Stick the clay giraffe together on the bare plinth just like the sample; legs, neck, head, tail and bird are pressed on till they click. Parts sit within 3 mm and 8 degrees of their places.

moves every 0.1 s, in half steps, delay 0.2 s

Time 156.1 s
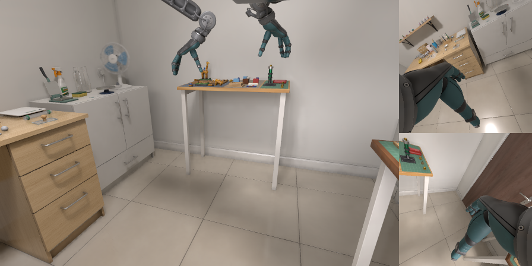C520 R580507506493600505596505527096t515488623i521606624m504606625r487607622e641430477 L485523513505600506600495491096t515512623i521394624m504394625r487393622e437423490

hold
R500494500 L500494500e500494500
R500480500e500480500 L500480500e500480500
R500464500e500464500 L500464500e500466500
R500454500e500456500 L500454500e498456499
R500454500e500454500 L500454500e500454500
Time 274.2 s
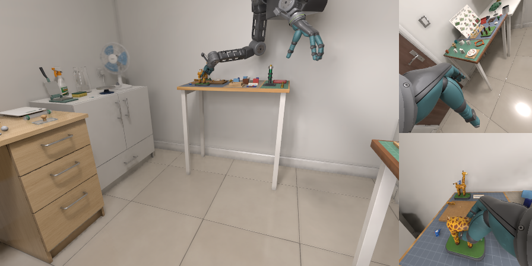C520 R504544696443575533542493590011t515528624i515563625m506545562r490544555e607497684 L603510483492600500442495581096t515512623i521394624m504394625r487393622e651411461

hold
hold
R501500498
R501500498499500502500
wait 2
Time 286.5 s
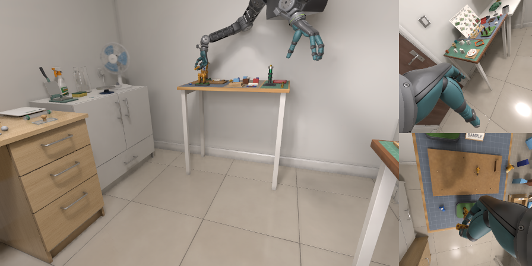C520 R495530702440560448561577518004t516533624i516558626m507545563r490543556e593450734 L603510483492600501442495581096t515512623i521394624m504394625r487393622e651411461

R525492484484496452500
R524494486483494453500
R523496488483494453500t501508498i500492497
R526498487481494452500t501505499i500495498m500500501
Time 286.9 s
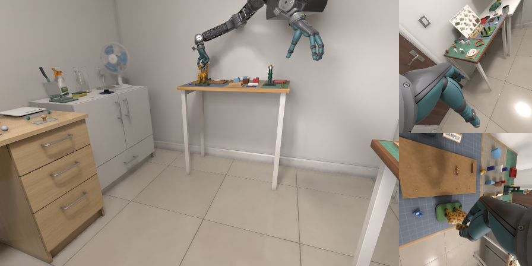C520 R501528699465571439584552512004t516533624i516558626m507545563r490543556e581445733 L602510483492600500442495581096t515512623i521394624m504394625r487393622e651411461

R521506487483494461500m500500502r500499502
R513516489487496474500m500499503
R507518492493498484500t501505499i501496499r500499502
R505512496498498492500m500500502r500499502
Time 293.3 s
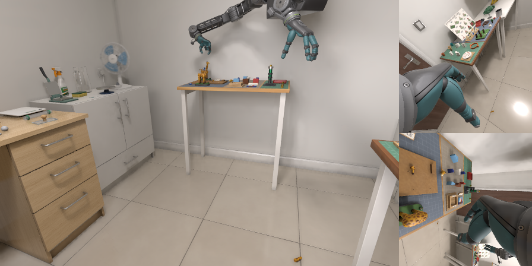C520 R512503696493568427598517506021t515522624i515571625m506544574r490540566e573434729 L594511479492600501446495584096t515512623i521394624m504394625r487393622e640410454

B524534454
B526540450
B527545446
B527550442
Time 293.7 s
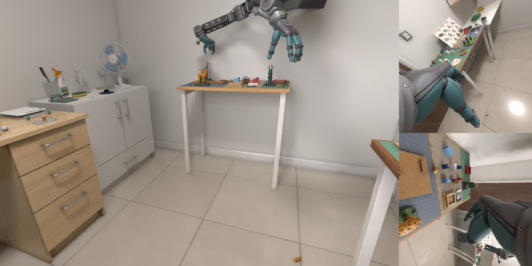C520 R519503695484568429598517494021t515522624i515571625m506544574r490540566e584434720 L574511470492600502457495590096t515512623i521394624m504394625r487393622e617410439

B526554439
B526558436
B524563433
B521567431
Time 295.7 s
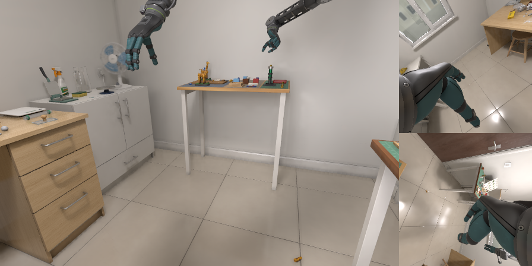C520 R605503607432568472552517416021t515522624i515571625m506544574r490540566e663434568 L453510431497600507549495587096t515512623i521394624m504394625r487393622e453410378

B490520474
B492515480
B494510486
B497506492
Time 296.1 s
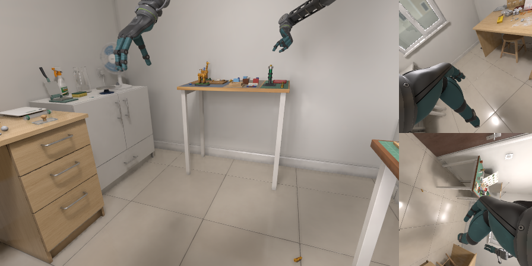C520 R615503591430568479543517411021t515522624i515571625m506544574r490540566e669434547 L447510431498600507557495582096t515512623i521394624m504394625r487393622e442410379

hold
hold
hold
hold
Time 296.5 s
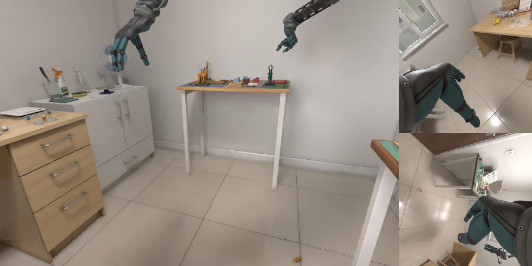C520 R618503587429568481541517410021t515522624i515571625m506544574r490540566e671434541 L445510432498600508559495580096t515512623i521394624m504394625r487393622e439410379

hold
hold
R502506501
R503516499503498499500
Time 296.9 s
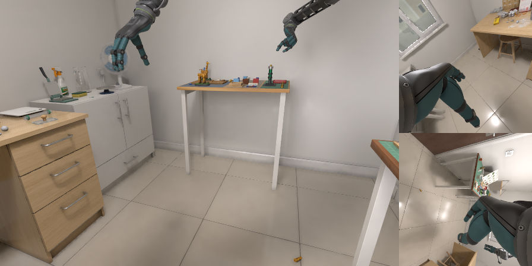C520 R618503587430568480541517410021t515522624i515571625m506544574r490540566e671434541 L445510432498600508559495581096t515512623i521394624m504394625r487393622e439410379

R506530497505496499500
R511544497506494497500
R514556496509492496500
R517568494512490495500
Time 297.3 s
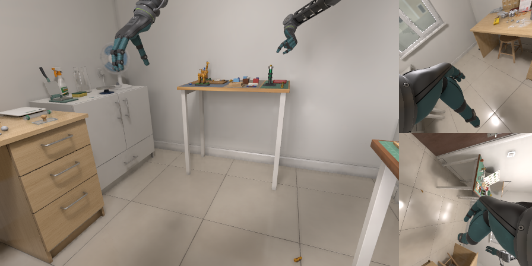C520 R619506587430569481543518411021t515522624i515571625m506544574r490540566e670435541 L445510432498600508559495581096t515512623i521394624m504394625r487393622e439410379

R522580490513486494500
R524592486516482493500e494530494
R523600483516478493500e491530495
R528608479518472492500e491536492
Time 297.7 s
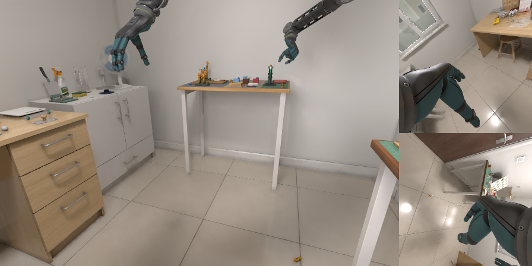C520 R623521586434573481550523417021t515522624i515571625m506544574r490540566e669441540 L445511432498600508559495581096t515512623i521394624m504394625r487393622e439410379

R530612476518466492500e489540491
R530618468518460492500e485544489
R529620466518452492500e483546490
R527620460517444494500
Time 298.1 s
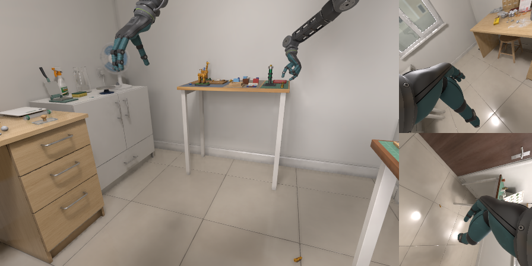C520 R629544581442578477567530432021t515522624i515571625m506544574r490540566e667449538 L445510432498600508559495581096t515512623i521394624m504394625r487393622e439410379

R524620458516436496500
R520618456515428497500
R514614455513422498500
R509610452512414500500
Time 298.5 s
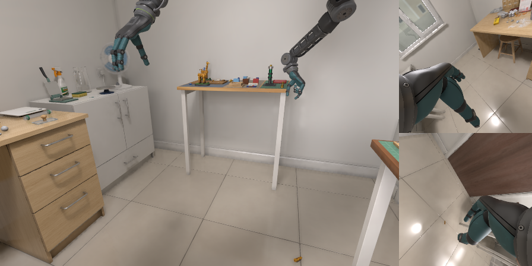C520 R636570573457583466589534470021t515522624i515571625m506544574r490540566e663460536 L445510432498600508559495581096t515512623i521394624m504394625r487393622e439411379

R502606453509406500500
R494602450505398503500e464546482
R483596449501392505500e463542481
R473590446500386509500e464542475
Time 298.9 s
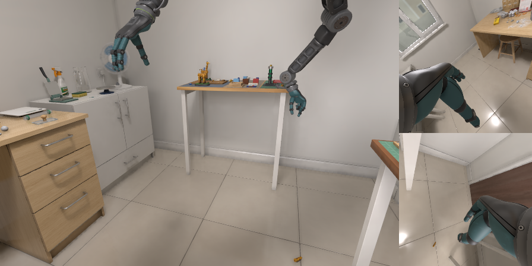C520 R639594563483586452588534532021t515522624i515571625m506544574r490540566e656472531 L445510432498600508559495581096t515512623i521394624m504394625r487393622e439411379

R463584435497382510500e464542470
R453578425491378511500e464540470
R445570418488374514500e463536472
R441562409485372514500e463534472
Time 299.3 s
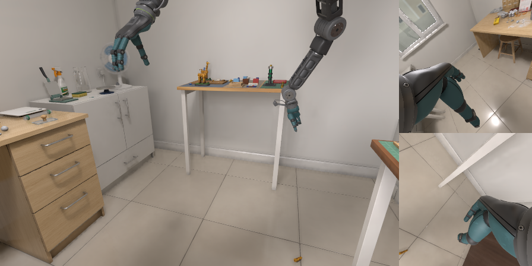C520 R635614550521586453532539586021t515522624i515571625m506544574r490540566e648481526 L445510432498600508559495581096t515512623i521394624m504394625r487393622e439410379

R440554395482372515500e464532470
R442548384479372516500e464530470
R449538376478374518500e466526471
R457530374476376518500
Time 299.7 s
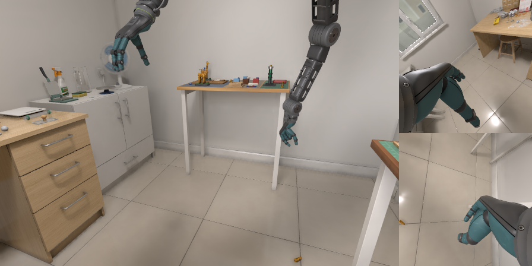C520 R624628531547585478446548569021t515522624i515571625m506544574r490540566e640489519 L445510432498600508559495581096t515512623i521394624m504394625r487393622e439410379

R468522374476378518500
R480516378477382517500
R494510381475388516500
R503504394475392516500
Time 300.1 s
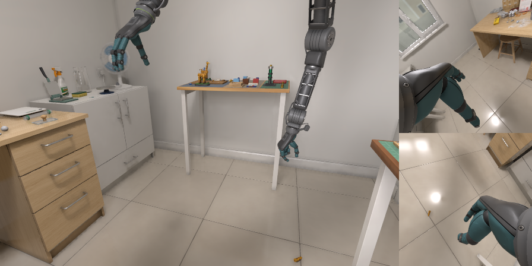C520 R614636505543590508411543487021t515522624i515571625m506544574r490540566e632494513 L445510432498600508559495581096t515512623i521394624m504394625r487393622e439410379

R514500407476400514500
R524496422477406512500e475510479
R528496435478414510500e479508481
R531496449480422507500e478508483
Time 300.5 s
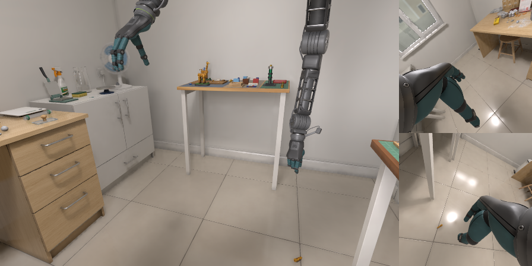C520 R615637481520596517448526418021t515522624i515571625m506544574r490540566e625497508 L445510432498600508559495581096t515512623i521394624m504394625r487393622e439410379

R529494461483430506500e478506485
R528494472485438505500
R524494479486446504500
R521496487487456502500
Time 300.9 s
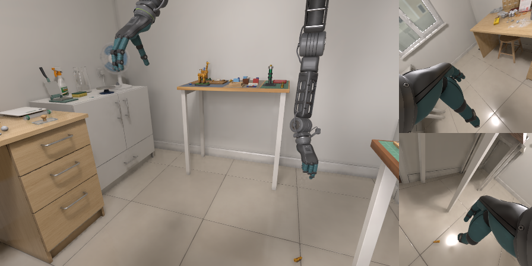C520 R621636469505599510504510401021t515522624i515571625m506544574r490540566e621499504 L445510432498600508559495581096t515512623i521394624m504394625r487393622e439411379

R516498493490466501500
R514498496495474501500
R508498498497484501500
R503498499497494501500
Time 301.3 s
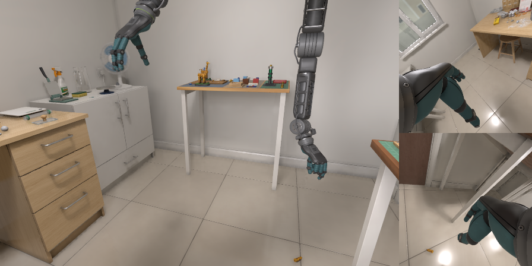C520 R625635466500600502538501407021t515522624i515571625m506544574r490540566e617499501 L445510432498600508559495581096t515512623i521394624m504394625r487393622e439410379

R500500500498498499500
hold
hold
hold
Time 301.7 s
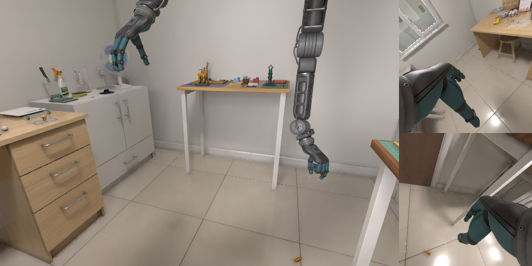C520 R626635466500600500545500411021t515522624i515571625m506544574r490540566e616500501 L445510432498600508559495581096t515512623i521394624m504394625r487393622e439410379

L500502500
R500506500e506506501 L500506500e500506500
R500514500e506514501 L500512500e500514500
R502520501e501520503 L500518500e501520498
R500524500e499524502 L500524500e501526498
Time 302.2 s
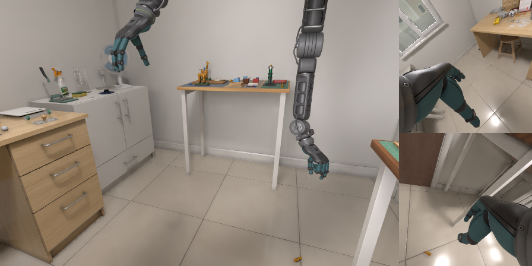C520 R626636466500600500545500411021t515522624i515571625m506544574r490540566e617500501 L445511432498600508559495581096t515512623i521394624m504394625r487393622e439411379

R497532501e499532502 L500532500e500534500
R500538500e501538503 L500538500e500540500
R500544500e499542495 L500544500e499542502
R500550500e494546478 L500548500e498540508
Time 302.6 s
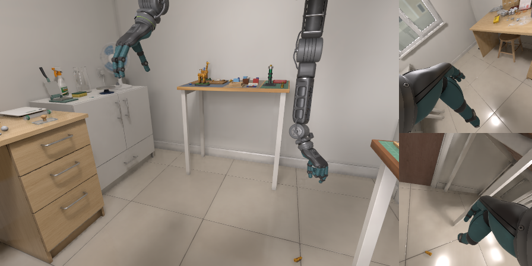C520 R626641466500600500545500411021t515522624i515571625m506544574r490540566e617506501 L445517432498600508559495581096t515512623i521394624m504394625r487393622e439416379

R501554498e487548458 L500554500e495540513
R501548498e494544478 L500548500e497542505
R500544500e499542495 L500542500e500542500
R501542503e501542505 L501540503e501542498
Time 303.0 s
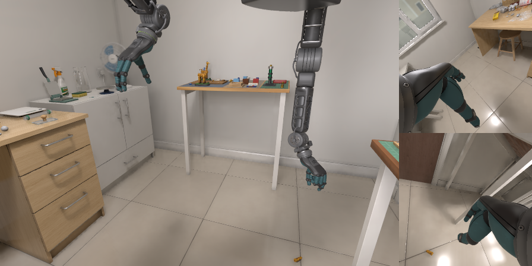C520 R626652466500600500545500411021t515522624i515571625m506544574r490540566e615516496 L445527432498600508559495581096t515512623i521394624m504394625r487393622e438425381

R498544499e498542496 L502544501e499544502
R500544500e499542495 L500544500e500544500
R501540498e503540506 L500540500e501542498
R502540501e501540505 L500540500e501540498
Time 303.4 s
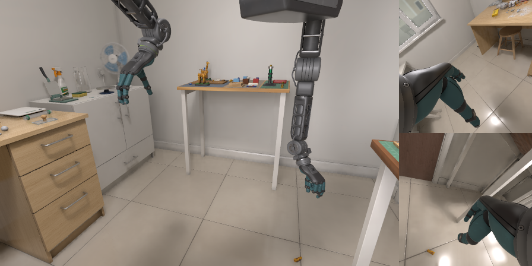C520 R626661466500600500545500411021t515522624i515571625m506544574r490540566e615525495 L445537432498600508559495581096t515512623i521394624m504394625r487393622e438435381

R501540503e501540505 L500540500e501542498
R499542497e499542495 L500542500e500542500
R498542499e499542497 L500540500e500542500
R498540499e501540505 L500540500e501540498
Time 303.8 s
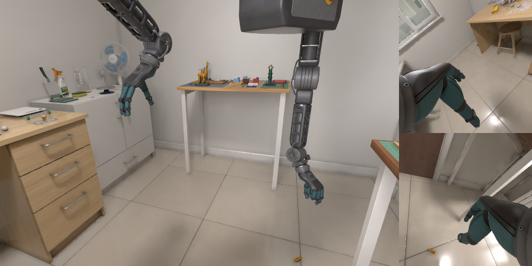C520 R626670466500600500545500411021t515522624i515571625m506544574r490540566e615534496 L445546432498600508559495580096t515512623i521394624m504394625r487393622e438444381

R501542503e499542497 L500542500e500540500
R502542501e499542495 L500542500e500540500
R500542496e500540500 L500540500e500540500
R500540500e505540512 L500540500e501542498
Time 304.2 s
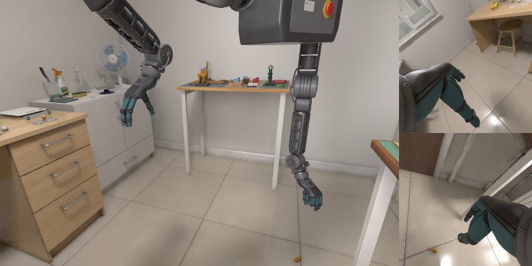C520 R626679466500600500545500411021t515522624i515571625m506544574r490540566e615543495 L445555432498600508559495580096t515512623i521394624m504394625r487393622e438453381

R501542503e500542500 L500542500e500544500
R501542503e498542496 L502542501e500542500
R499542497e501540503 L500540500e500542500
R498544499e500542500 L498542499e500542500
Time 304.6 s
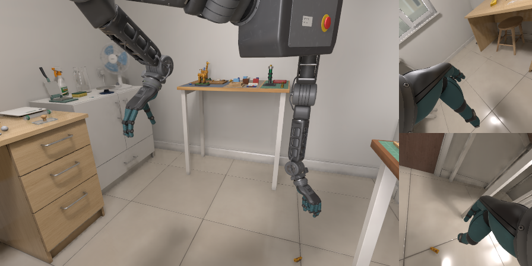C520 R626688466500600500545500411021t515522624i515571625m506544574r490540566e615552495 L445564432498600508559495580096t515512623i521394624m504394625r487393622e438462381

R500546500e498544492 L500546500e500544500
R501542498e503542506 L500542500e501544498
R500542500e504542509 L500542500e501544498
R501542503e501542503 L502544501e500544500
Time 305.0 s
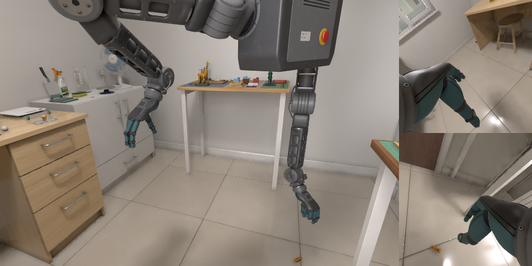C520 R626698466500600500545500411021t515522624i515571625m506544574r490540566e615562495 L445573432498600508559495580096t515512623i521394624m504394625r487393622e438471381

R500544500e499542495 L500544500e499542502
R499542497e500542500 L498542499e500542500
R499542497e501542505 L500540500e501544498
R501542503e501542503 L502542501e501544498
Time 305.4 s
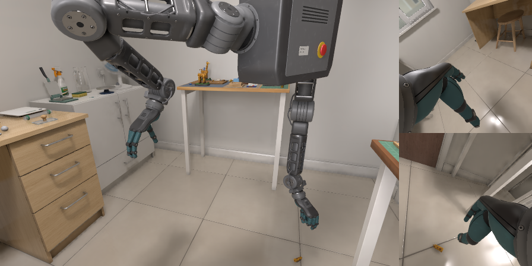C520 R626707466500600500545500411021t515522624i515571625m506544574r490540566e615571495 L445583432498600508559495580096t515512623i521394624m504394625r487393622e438480381

R501544503e497542494 L500544500e499542502
R500544500e499542495 L500544500e499542502
R499544497e501542498 L500544500e500544500
R500542500e501542505 L500542500e501544498
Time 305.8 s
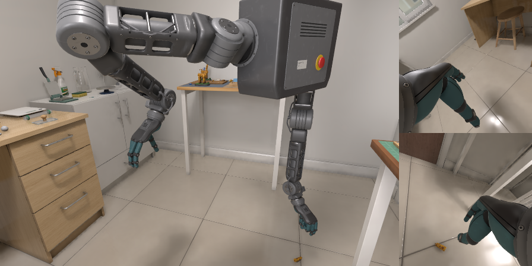C520 R626716466500600500545500411021t515522624i515571625m506544574r490540566e615580495 L445592432498600508559495580096t515512623i521394624m504394625r487393622e438490381

R502542501e500542504 L500542500e501542498
R499542502e501542505 L500542500e501542498
R498540499e505540515 L500538500e502544497
R500534500e512538532 L500534500e503546490
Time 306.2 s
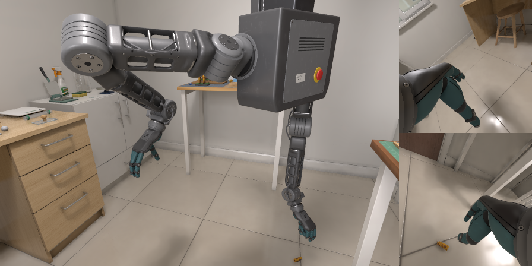C520 R627726466500600500545500411021t515522624i515571625m506544574r490540566e615590496 L445601432498600508559495580096t515512623i521394624m504394625r487393622e438499381

R502526501e510532531 L500528500e504540489
R501520503e504522516 L500520500e503526495
R500514500e501514503 L500514500e500512500
Le499506502
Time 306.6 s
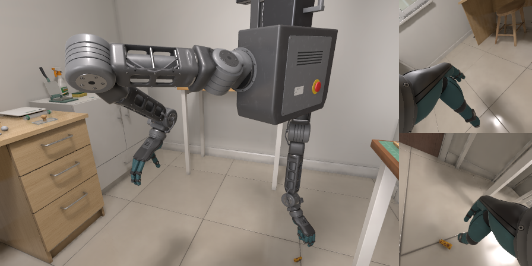C520 R626733465500600500545500411021t515522624i515571625m506544574r490540566e617598501 L445609432498600508559495581096t515512623i521394624m504394625r487393622e439509379

R498502499
L500502500
hold
hold
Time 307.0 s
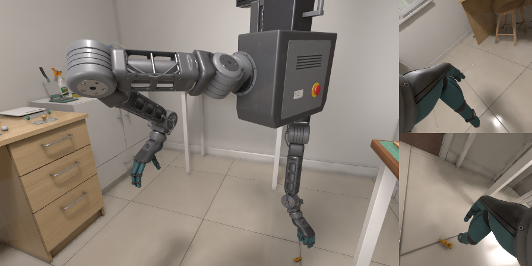C520 R626735465500600500545500411021t515522624i515571625m506544574r490540566e617600501 L445610432498600508559495581096t515512623i521394624m504394625r487393622e439510379

R500502500501500503500t500501500i499499500
R494504503499500511500t501506499i500494499
R489506507498502520500t502523494i503478494m500500498r500500498
R487508511498502524500t501507499i501492499m499500500r500500499
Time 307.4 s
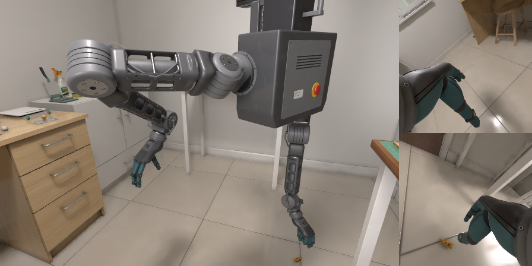C520 R626735466500600500545500411021t515522624i515571625m506544574r490540566e617600501 L445610432498600508559495581096t515512623i521394624m504394625r487393622e439510379

R488506509496502523500t502520493i503481493m500500498r500501498
R492504507t499489503i498511503m500500501r500500501
R496502502500500504500i498512503
hold
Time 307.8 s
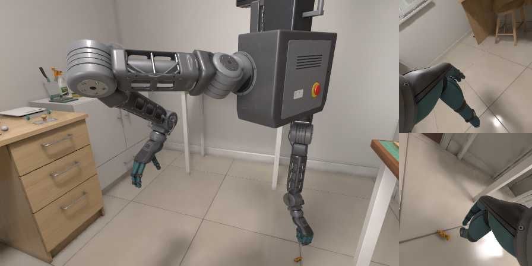C520 R623736467484599498543505410000t516537621i517556622m506544573r490540565e621599500 L445610432498600508559495581096t515512623i521394624m504394625r487393622e439510379

R498500499
hold
R502510501e500510500 L500510500e500510500
R500526500e500526500 L500526500e500526500
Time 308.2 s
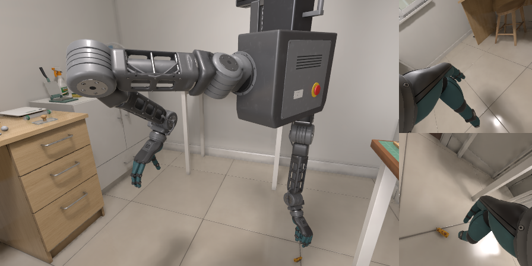C520 R622737467482598497543505410014t515526624i515567625m506544574r490540566e622599500 L445610432498600508559495581096t515512623i521394624m504394625r487393622e439510379

R498542499e495540493 L500540500e499538502
R501552498e484548472 L500550500e498542508
R501554498e474550457 L500554500e496542511
R499546497e486546476 L500548500e497542505
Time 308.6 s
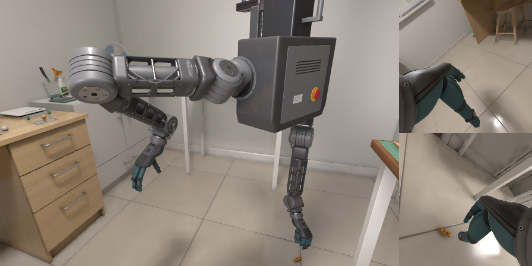C520 R622742468482598497543506410015t515526624i515568625m506544574r490540566e621604499 L445616432498600508559495580096t515512623i521394624m504394625r487393622e439515379

R498542499e498540496 L500540500e500540500
R502538504e507540511 L502538501e502540497
R502530504e522534538 L502530501e504540489
R501516503e525520542 L500514500e505530487
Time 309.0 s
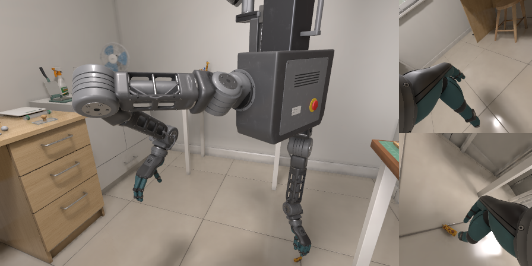C520 R622752467482598497543505410015t515526624i515568625m506544574r490540566e618614494 L445626432498600508559495581096t515512623i521394624m504394625r487393622e438524381

hold
hold
hold
hold
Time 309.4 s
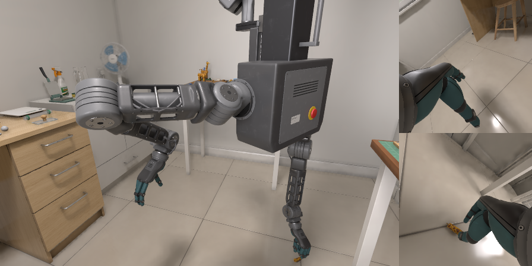C520 R623756468482598498543506410015t515526624i515568625m506544574r490540566e622619500 L445630432498600508559495581096t515512623i521394624m504394625r487393622e439530379

hold
L502502501
hold
R498502499e500504500 L500504500
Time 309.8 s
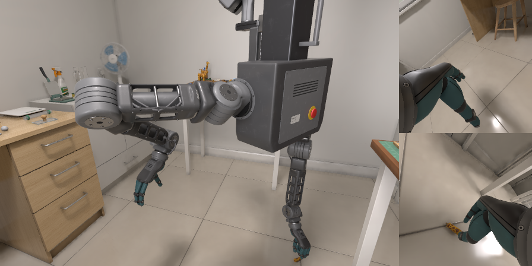C520 R622756467482598497543506410015t515526624i515568625m506544574r490540566e622619500 L445630432498600508559495581096t515512623i521394624m504394625r487393622e439530379

R499506497e500506500 L498504499
R501506498e500506500 L498506499
R502506501e500506500 L500506500
R501506503e500506500 L502508501
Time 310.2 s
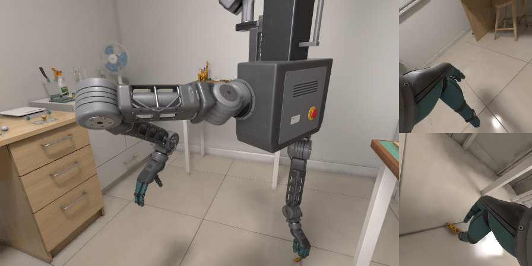C520 R622757467482598497543505410015t515526624i515568625m506544574r490540566e622619500 L445631432498600508559495581096t515512623i521394624m504394625r487393622e439531379

R499508502e500508500 L501508503
R498510499e500510500 L500508500
R501510498e500510500 L498510499
R501510498e500510500 L501510498
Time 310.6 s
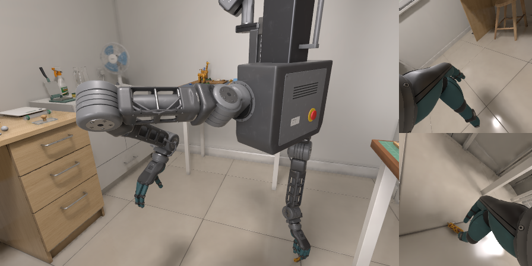C520 R622758468482598497543506410015t515526624i515568625m506544574r490540566e622621500 L445632432498600508559495580096t515512623i521394624m504394625r487393622e439532379

R500510500e500510500 L500510500
R499510502e500510500 L500510500
R499510502e500510500 L499510502
R500510500e500510500 L500510500
